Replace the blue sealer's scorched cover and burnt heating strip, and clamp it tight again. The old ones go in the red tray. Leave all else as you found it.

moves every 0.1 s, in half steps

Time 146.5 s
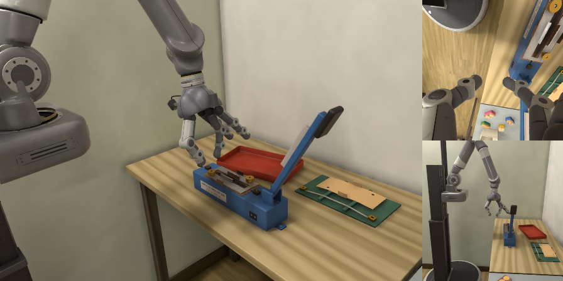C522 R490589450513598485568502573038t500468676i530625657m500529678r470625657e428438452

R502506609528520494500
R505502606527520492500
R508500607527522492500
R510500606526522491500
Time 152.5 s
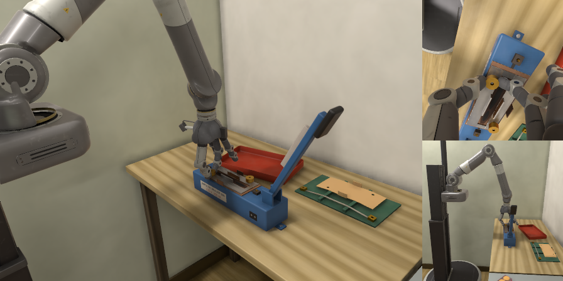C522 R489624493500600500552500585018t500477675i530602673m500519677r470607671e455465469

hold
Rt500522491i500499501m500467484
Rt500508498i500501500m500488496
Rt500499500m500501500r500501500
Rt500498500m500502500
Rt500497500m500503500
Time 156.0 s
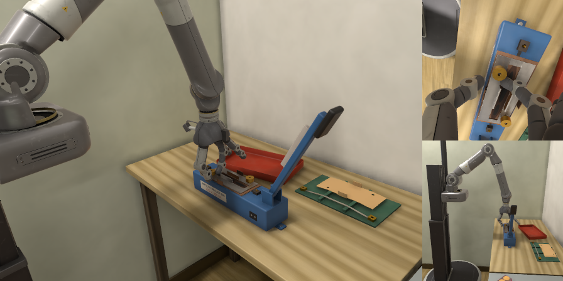C522 R490623487501600500562499578032t500473675i530624657m500529679r470624657e455463468

R452502546t500499500
R481504555m500489498
R521500547m500492499
R553500517m500497499
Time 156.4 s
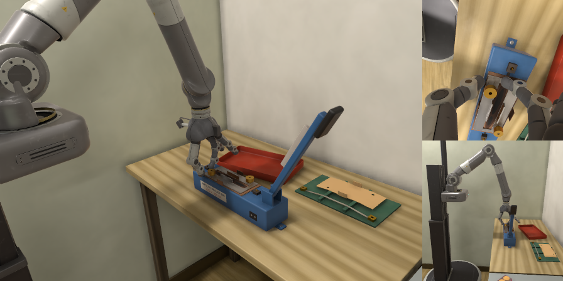C522 R486623498501600500562500578029t500473675i530624657m500525678r470624657e451465474

R562500483m500500499
R551498454t500503500m500502501
R530500444t500511499m500502501
R479502456t500510499
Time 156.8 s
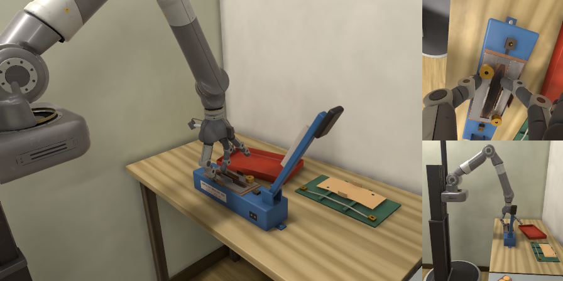C522 R495623491500600500562500578034t500468677i530624657m500525678r470624657e456465469

R443498481t500503499
R439498516
R452502546t500499500
R481502555m500488497
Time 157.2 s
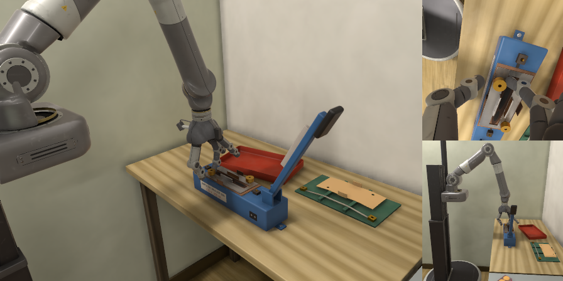C522 R486623491501600500563499578035t500473676i530624657m500531679r470624657e451463471

R516500554m500491498
R552500518m500497499
R562502483m500501500
R552500453
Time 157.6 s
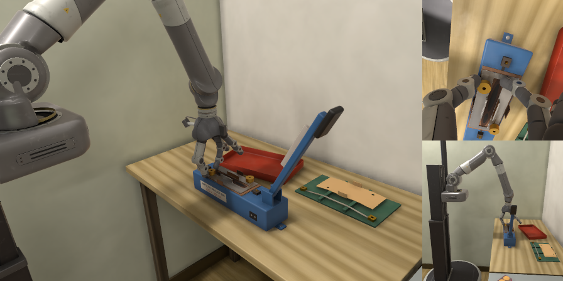C522 R491623496499600499562501578038t500463678i530624657m500524678r470624657e453466473

R530498444t500511498
R477500457t500509498
R443498481t500503499
R439498516
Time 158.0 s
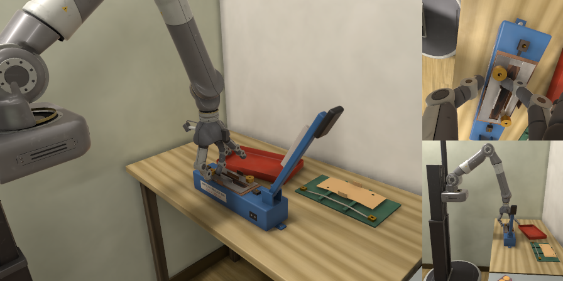C522 R490623487501600500562499578033t500473676i530624657m500529679r470624657e455463468

R452502546t500499500
R481504555m500489498
R522500549m500492499e495518529
R555500519m500497500e513518508
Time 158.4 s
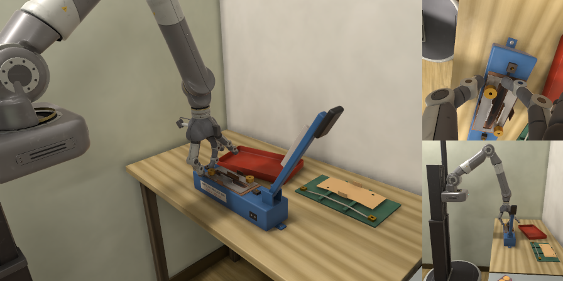C522 R486623498501600500562500578029t500473676i530624657m500525678r470624657e450464474

R561500484m500500501e528514484
R551498454m500501500e530502467
R536500442t500511498e525494461
R510500460t500511498e513494475
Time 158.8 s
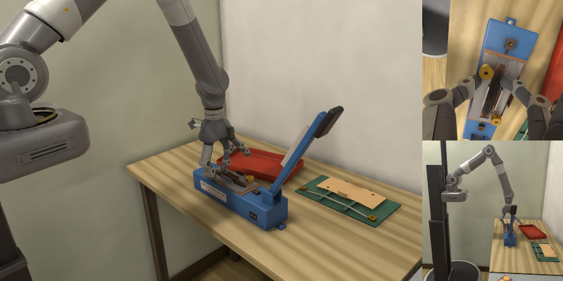C522 R496623490500600500562500578032t500470676i530624657m500525678r470624657e456465469

Rt500504499
hold
Rt500499500
hold
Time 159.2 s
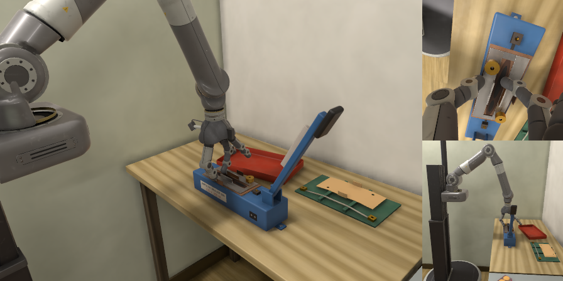C522 R495623488500600500562500579028t500474675i530624657m500525678r470624657e456465468

hold
R470500493t500498500
R444500492
R441498518t500499500
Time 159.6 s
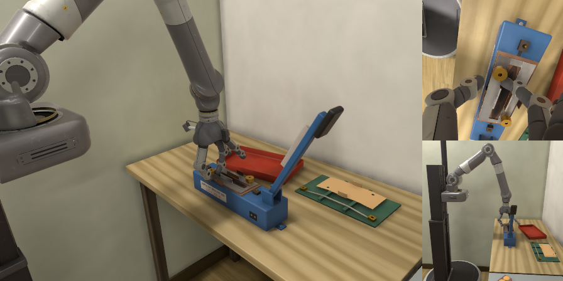C522 R490623487501600500562499578033t500472676i530624657m500528679r470624657e454463468

R451498548
R481502557m500489498
R525500549m500492498
R553500517m500498500
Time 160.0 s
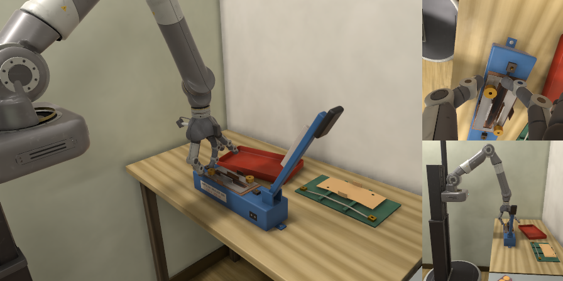C522 R487622498501600500562500578030t500472676i530624657m500525678r470624657e450464475

R562500483
R551498454
R529498443t500511498
R479500456t500510498
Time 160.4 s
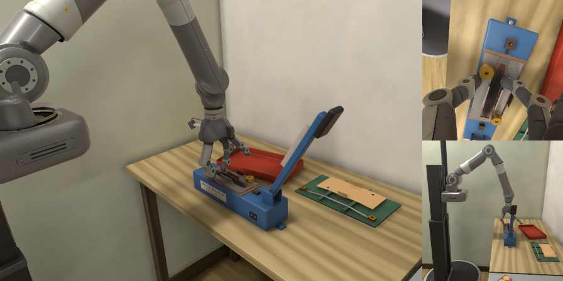C522 R495623490500600500562500578032t500470676i530624657m500525678r470624657e455465469

R443498481t500504500
R441498518t500501500
R452502546
R481504555t500499500m500489497
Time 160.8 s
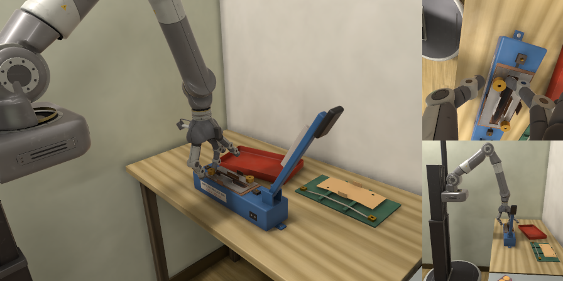C522 R485622492501600500562499578034t500473676i530624657m500530679r470624657e451462472

R524500547m500493498
R553500517m500498499
R562500483m500501500
R551498454
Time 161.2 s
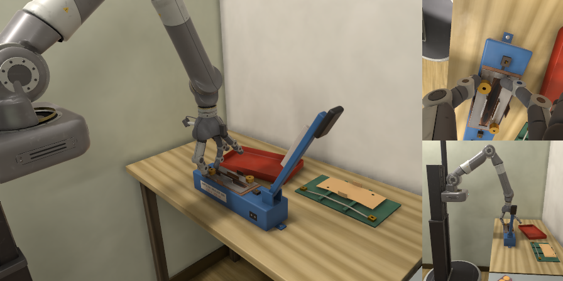C522 R491622496499600499562501578038t500463677i530624657m500524677r470624657e453466473

R528498444t500511498
R477502457t500509498
R444500480t500503500
R439498516
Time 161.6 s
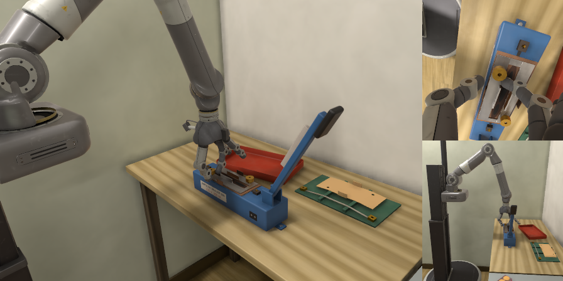C522 R490622487501600500562499578033t500473675i530624657m500529678r470624657e454463468

R452500546
R484502555m500489498
R524500547m500493499
R553500517m500498500
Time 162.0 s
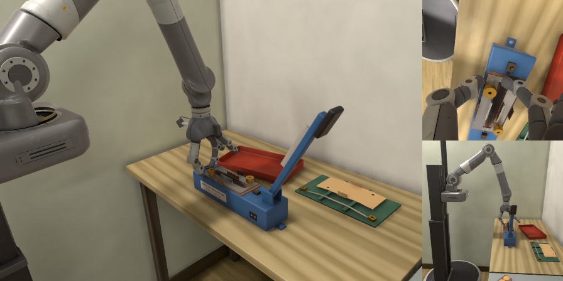C522 R487622498501600500562500578029t500473676i530624657m500525678r470624657e450464474

R562500483
R551498454
R532500446503500498500t500510497
R487502480500508500500t500509497
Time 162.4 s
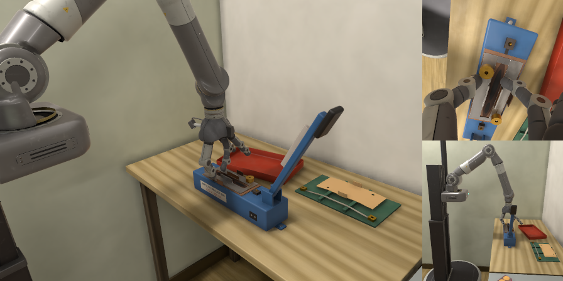C522 R495622490500600500562500578031t500470677i530624657m500525678r470624657e456465469

R459500516500518500500t500503499
R467500523500528500500
R490502507500532500500t500499501
R502500499500520500500
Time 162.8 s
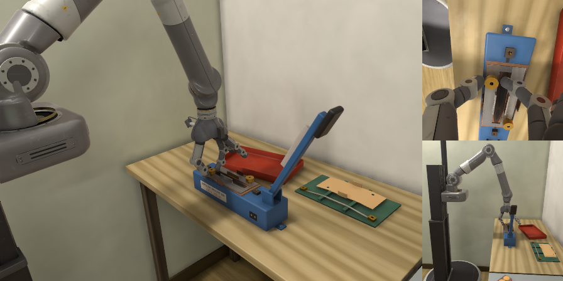C522 R490623493500600500576500565029t500473676i530624657m500525678r470624657e452464473

hold
hold
R500500500500500500500t500504500m500496500
Rt500505500
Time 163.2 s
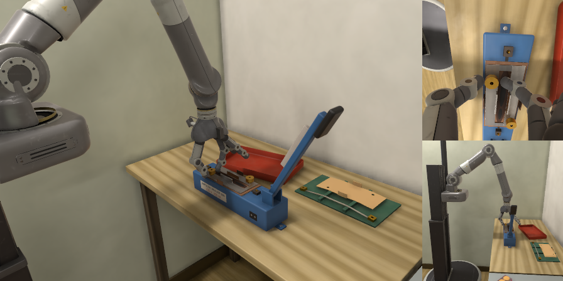C522 R490622493500600500578500563029t500472676i530624657m500525678r470624657e452464473

Rt500506500m500495500
Rt500501500m500495500
Rt500501499m500499500
Rt500508497i500497502m500490496r500498501
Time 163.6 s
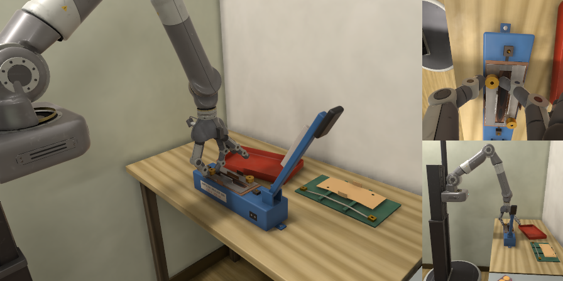C522 R490622492500600500578500563023t500475677i530624657m500521678r470624657e452464473

Rt500516494i500493506m500480491r500495505
Rt500521492i500493506m500472487r500493506
Ri500492506m500473488r500492506
R500498500500498500500i500492506r500492506
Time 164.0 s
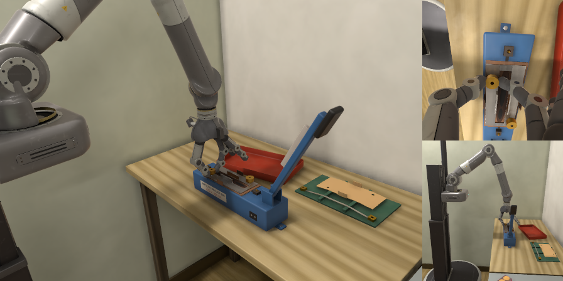C522 R490623492500600500578500563019t500477676i530618662m500519677r470619662e452464473

R500496500500496500500i500492506r500492506
R500496500500488500500i500492505r500492505
R500496500500480500500i500492505r500492505
R500498500500472500500i500492505r500492505
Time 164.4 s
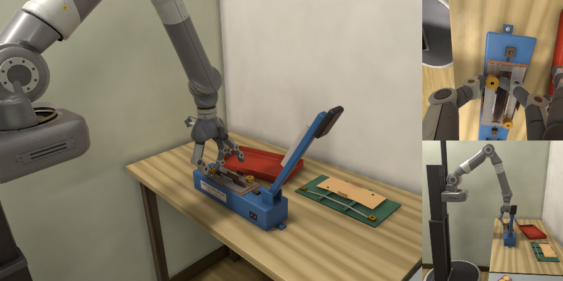C522 R490622492500600500574500568019t500477676i530609669m500519677r470609669e452464472

R500498500500466500500i500492505r500492505
R500498500500464500500i500492504r500492504e501498494
R500498500500466500500
R500498500500480500500
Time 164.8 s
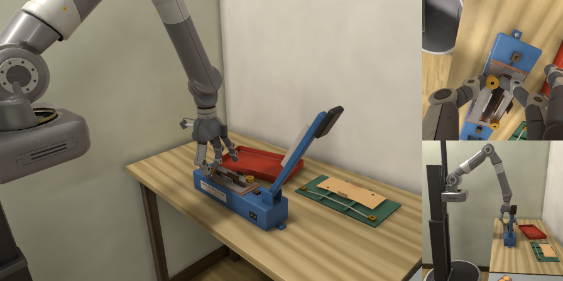C522 R490622493500600500551500586019t500477675i530598675m500519677r470598675e453463470

Ri500496501r500496502
R500500500500500500500
hold
R500498500
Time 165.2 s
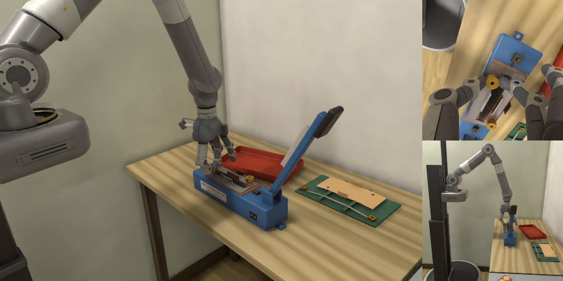C522 R490622493500600500549500587019t500477676i530594676m500519677r470595676e453463470

R500488500
R500476500500504500500
R504470502500512500500
R511470504500520500500
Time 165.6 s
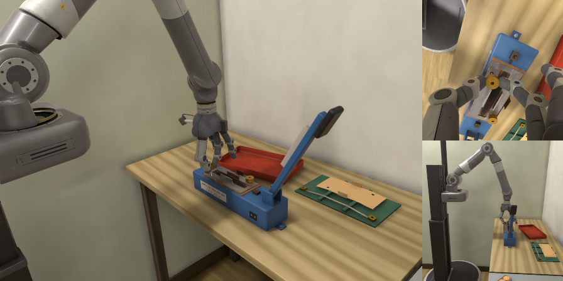C522 R490617493500600500553500585019t500477675i530594676m500519677r470595677e451461469

R519480508500528500500
R523492510500534500500
R526498511500536500500
R524498512500536500500
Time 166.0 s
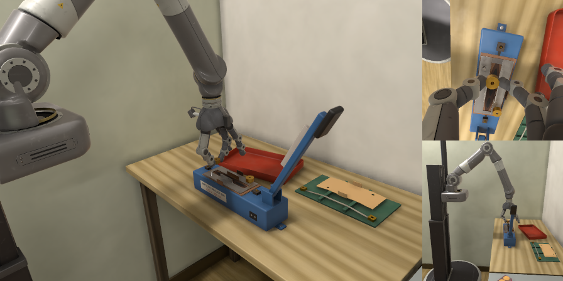C522 R495615495500600500572500570019t500477675i530594676m500519677r470595677e449461471

R527498512500536500500
R526500511500534500500
R526500511500534500500
R526500511500536500500
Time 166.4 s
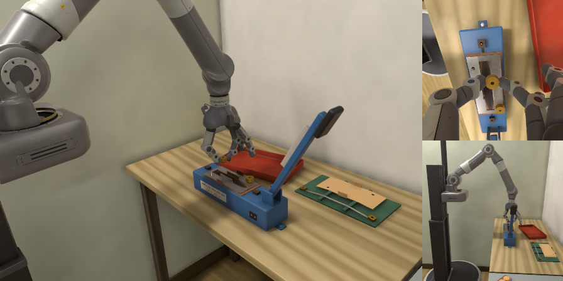C522 R500615497500600500588500548019t500477675i530594676m500519677r470595677e449464475

R524500512502536499500
R526500511500536497500
R527498512500536500500
R526498511500536500500
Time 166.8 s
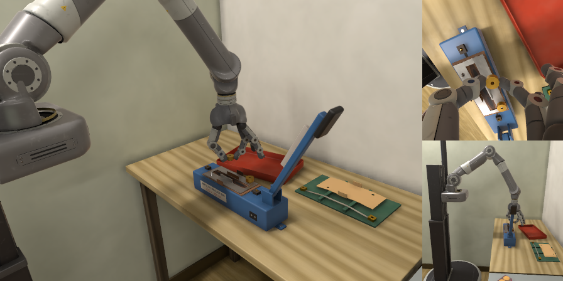C522 R506614500500600500598500521019t500477675i530594676m500519677r470595677e449467478

R526500511500536500500
R526500511500536500500
R524504512500534500500
R523506510502534499500
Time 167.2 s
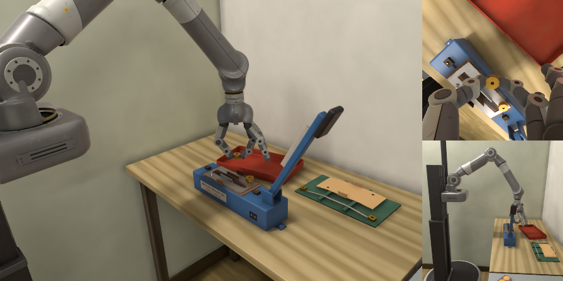C522 R511615502500600500600500497019t500477675i530594676m500519677r470595677e450472482

R523510510500536497500
R523514510500536500500
R520524510500536500500
R518538507500536500500
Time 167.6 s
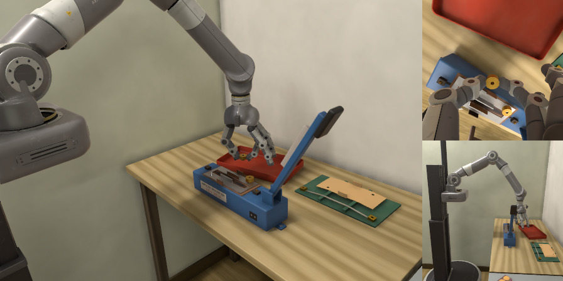C522 R517618505500600500594500466019t500477675i530594676m500519677r470595677e451478486

R511560504500532500500
R505580504502530499500
R502584499500526497500
R500574497500520497500
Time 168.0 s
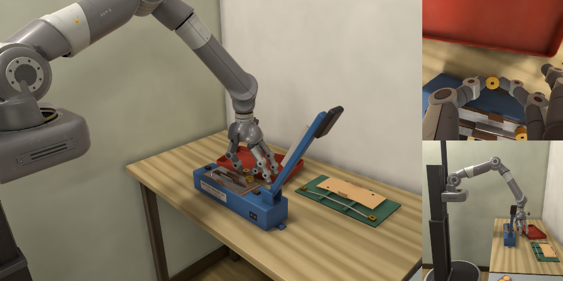C522 R518634505500600500584500445019t500477675i530594676m500519677r470595677e455491491

R500552500502512499500
R500530500
R500512500
R498504501500500500500t500514495m500479492
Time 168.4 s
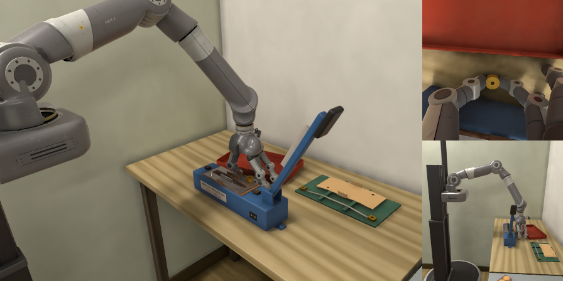C522 R518642505500600500581500441019t500478675i530594676m500520677r470595677e457497492

Rt500504499m500492498
R500504500t500499500m500500499
Rt500497500m500502499
Rt500496500m500503499
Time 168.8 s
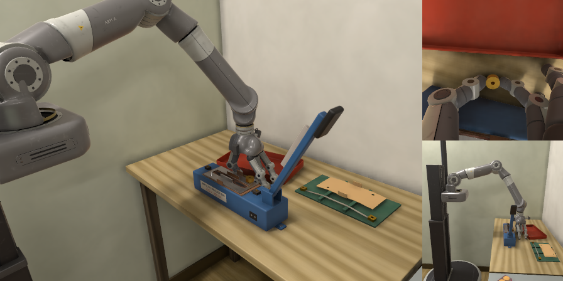C522 R518642505500600500580500441022t500477675i530594676m500522678r470595677e457497492

Rm500501500
Rt500496501i500504498m500501500r500504498
Rt500496501
Rt500495501
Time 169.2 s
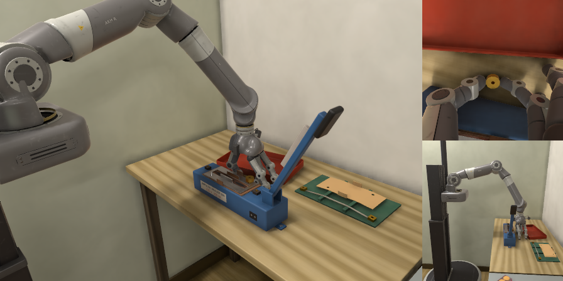C522 R518642505500600500580500441025t500476675i530596675m500523677r470597676e457497492

Rm500501501
Rt500495502
R497500500t500493502m500503501
R497490500m500504501
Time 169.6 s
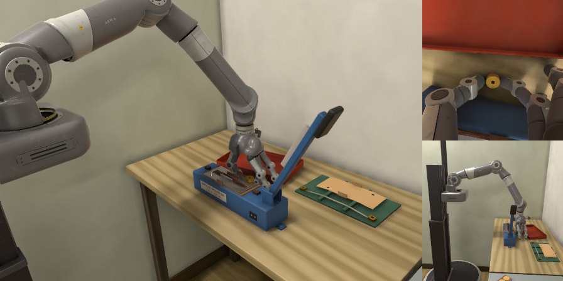C522 R518642505500600500580500441030t500472676i530598674m500525678r470598675e457497492

R498472501t500494501m500503500
R500440500t500499500i500510495m500501500r500510495
R499416498t500502500i500514492r500516490
R501406494500494500500i500520488r500516490
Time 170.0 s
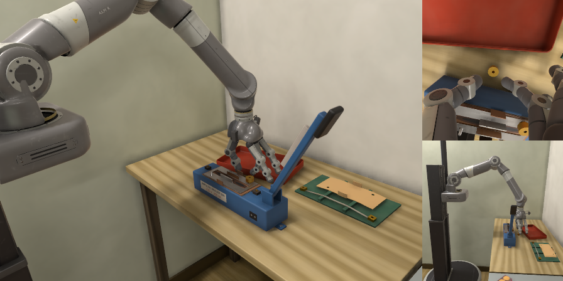C522 R518628505500600501581500441034t500469676i530607669m500526678r470609669e453488491

R500410487498488501500i500514491r500515489
R501434474498478501500i500510493m500501500r500512491
R501460464498468501500i500508494r500509493
R501482462498466501500i500506495
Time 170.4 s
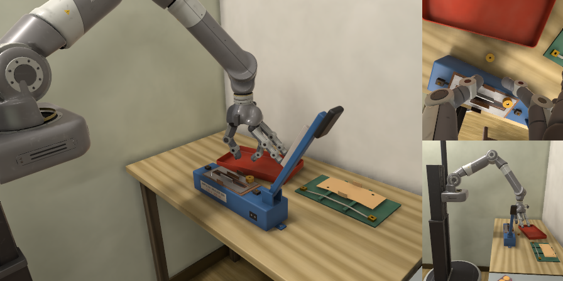C522 R518615499500600500591500458033t500471676i530622659m500527678r470623658e450476485

R503494460500466500500r500502498
R503498460501464502500i500501499r500501499
R501500459500464503500i500504497
R501500459500464500500
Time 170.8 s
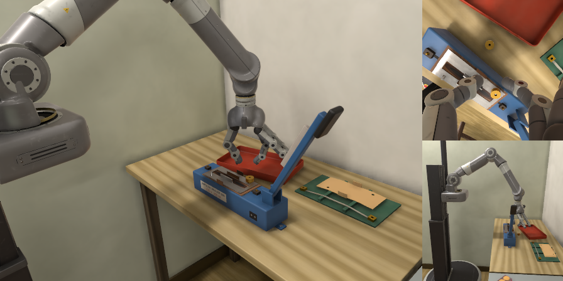C522 R519615490500600500599500484034t500471676i530623658m500527678r470624657e454472478

R500502460500466500500i500502498
R501500462500466500500
R501502462500464500500
R501506462500466500500
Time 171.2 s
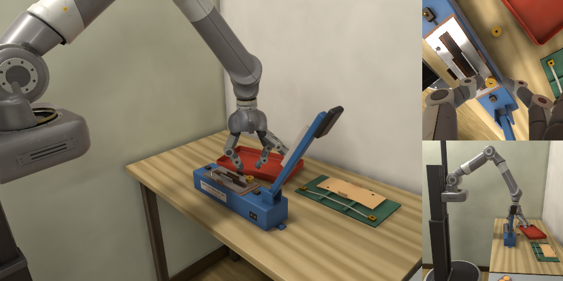C522 R519615482500600500599500512034t500471676i530625657m500527678r470625657e458469470

R501510464500470500500
R500520477500480500500e514508492
R501528492e512518506
R502532499e515522506
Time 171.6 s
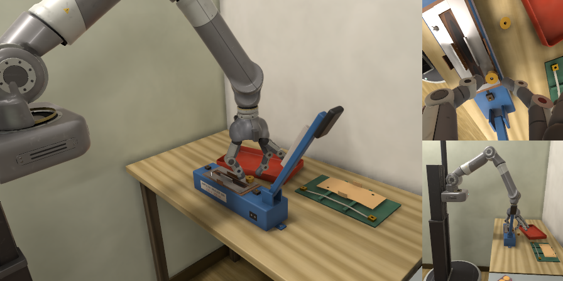C522 R519620478500600500597500524034t500471676i530625657m500527678r470625657e461470467

R500528500500500500500e512520503
R500516497e507512502
Re503504500
hold
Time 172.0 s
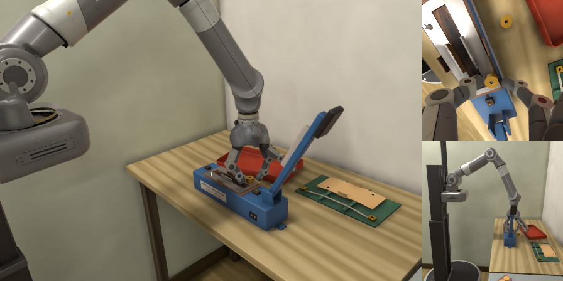C522 R519623477500600500597500524034t500471676i530624657m500527678r470625657e463473468

hold
R498502501t500501499
R498504501t500506498i500499501m500493498r500498501
Rt500504500i500500499m500497500r500500499
Rt500505500i500500499m500496500r500501500
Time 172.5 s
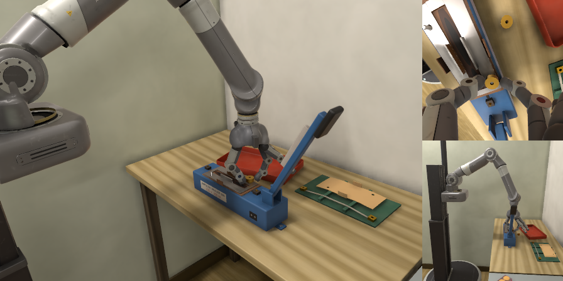C522 R519624478500600500597500524027t500474676i530624658m500524677r470623658e463473468

Rt500499501i500501499m500497501
hold
Rt500498500m500496500
Rm500495500
R500500500t500504499i500499501m500495499
Rt500516495i500495505m500479491r500495504
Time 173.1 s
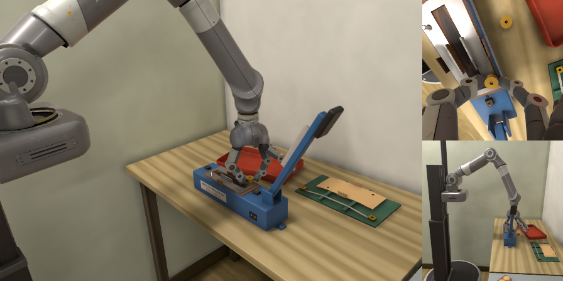C522 R519623478500600500597500524023t500474676i530625657m500520678r470625657e463473468

Rt500526489i500493506m500465481r500493506
R500500500500494500500t500530486i500493506m500458475r500493506
R500500500500470500500i500492506m500459476r500492506
R500498500500446500500i500492506m500458476r500492506
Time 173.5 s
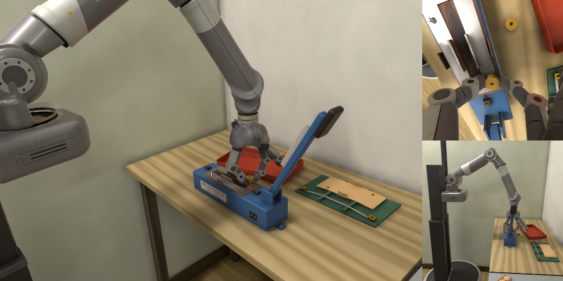C522 R519624478500600500592500539019t500476675i530616664m500519677r470616664e464473467

R500498500500434500500i500492506r500492506
R500498500500432500500i500492505r500492505
R500498500500432500500i500492505r500492505
R500498500500438500500i500492505r500492505
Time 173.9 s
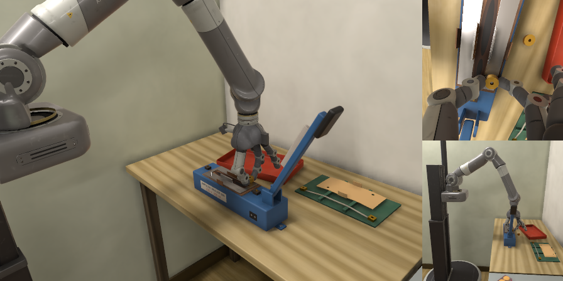C522 R519624478500600500561500579019t500476675i530606670m500519677r470606670e467472461

R500498500500462500500i500492505r500492505
Ri500493504r500492504
hold
Ri500498501r500495502
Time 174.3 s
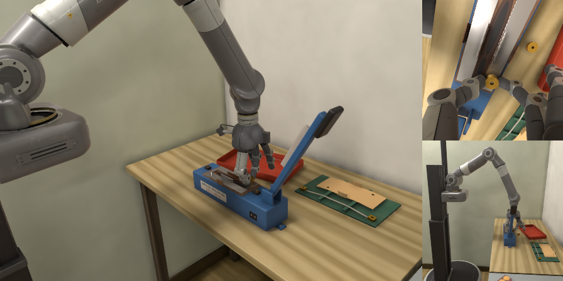C522 R519624478500600501552500586019t500476675i530599675m500519677r470597675e468472459

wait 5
Rt500515495m500477491
Rt500499500m500499500
Rt500498500m500501500
R500498500t500497500m500502500
hold
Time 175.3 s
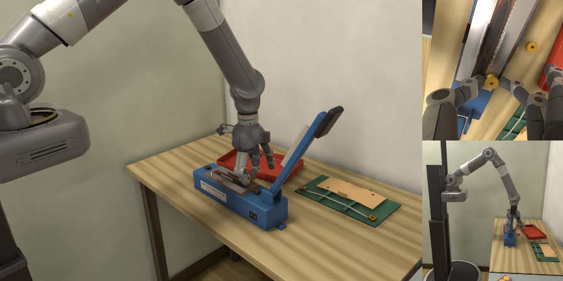C522 R519623478500600501552500585025t500474675i530599675m500521678r470596676e468472459

hold
Rm500501499
hold
R512498489500506500500
R532498473500520500500
R525496463499522498500
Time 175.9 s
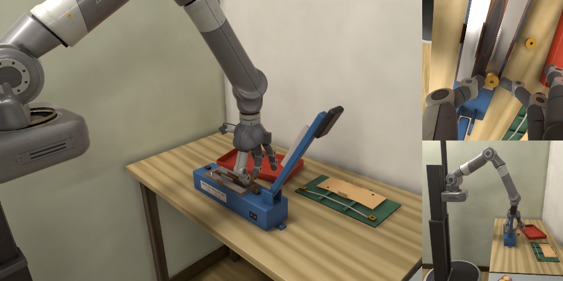C522 R520623477499600501558500581025t500474675i530599675m500522677r470596676e468473458

R494496459498510497500t500498500
R471498475t500496500
R448500527t500500501m500498500
R459502561t500501500m500491499
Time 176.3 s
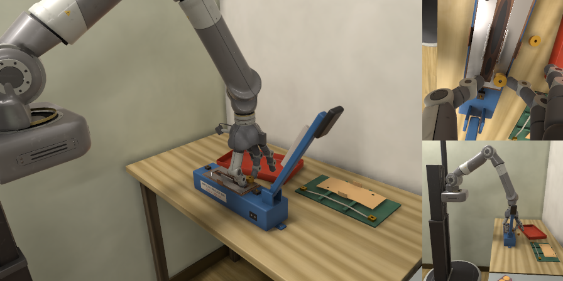C522 R515623477500600501563499578036t500473675i530599675m500532679r470596676e466469458

R492504562t500502500m500484497
R538500537t500501500i500506497m500494499r500507497
R560500500t500500501i500515491m500501500r500516491
R555500466i500518488m500504500r500517490
